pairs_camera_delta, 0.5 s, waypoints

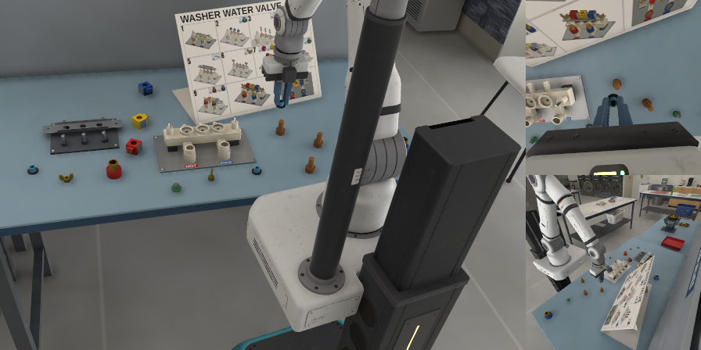R 49 -201 1433, -8 75 66, 96 -11 25, 14. Base. Camera 893, 9 -75 -65

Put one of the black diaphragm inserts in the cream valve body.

position x=-136 y=+24 z=-44 rotation rx=-0.2 ry=-0.3 rz=+0.4 grip=-14 | base forward=+0 left=+0 turn_left=+0.0
